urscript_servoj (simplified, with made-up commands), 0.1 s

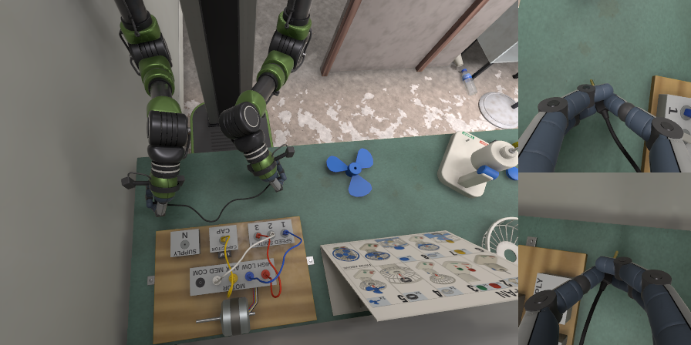R joints -13 -1 114 155 66 -9, 547 -227 116, 19 -46 -87, -97 -21 -10, 0, tips 0 -9 144, 12 0 144, -12 13 147. L joints -32 2 107 134 78 23, 506 125 89, 11 46 -88, 99 5 15, 0, tips 0 8 143, 12 0 144, -12 -15 146. Torso joints 614. Base. Camera 718 -8 776, -33 10 -94, 13 99 6
right: servoj([-0.2266, -0.0113, 1.9962, 2.7114, 1.1525, -0.1540])
right: rq_move(255)
right: set_thumb([0.000, -0.009, 0.144])
right: set_index([0.012, 0.000, 0.144])
right: set_middle([-0.012, 0.013, 0.147])
left: servoj([-0.5511, 0.0360, 1.8600, 2.3337, 1.3689, 0.4079])
left: rq_move(255)
left: set_thumb([0.000, 0.008, 0.143])
left: set_index([0.012, 0.000, 0.144])
left: set_middle([-0.012, -0.015, 0.146])
set_torso([0.614])
set_base([0.000, 0.000, 0.0000])

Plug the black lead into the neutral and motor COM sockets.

right: servoj([-0.1980, 0.0254, 2.0408, 2.7163, 1.1880, -0.0125])
right: set_thumb([0.000, -0.003, 0.141])
right: set_index([0.012, -0.002, 0.143])
right: set_middle([-0.012, 0.001, 0.142])
left: servoj([-0.5675, 0.0445, 1.9064, 2.3098, 1.3906, 0.5970])
left: set_thumb([0.000, 0.002, 0.141])
left: set_index([0.012, 0.002, 0.143])
left: set_middle([-0.012, -0.004, 0.143])
set_base([0.000, 0.000, 0.0002])
